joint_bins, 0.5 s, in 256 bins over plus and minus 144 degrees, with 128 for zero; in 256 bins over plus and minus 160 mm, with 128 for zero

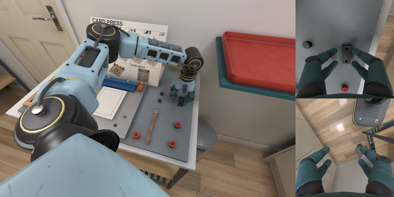R joints 139 91 -129 133 97 -98 -54, 336 -324 153, 0 0 -100, -13 99 0, 70, tips 19 -43 131, 19 43 131, -19 43 131, -19 -43 131. L joints 95 50 -109 93 -88 75 -15, 507 251 38, 0 0 -100, 55 -84 0, 34, tips 18 25 131, 19 -25 131, -19 -25 131, -19 26 131. Torso joints 639. Base. Head 47 50. Camera 105 56 534, 44 47 -77, 73 -68 0

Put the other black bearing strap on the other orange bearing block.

128 128 128 128 128 128 128 160 128 128 128 128 128 128 128 128 128 128 128 128 127 127 128 127 128 127 128 79 128 128 128 128 128 128 128 128 128 128 128 128 128 128 128 128 128 128
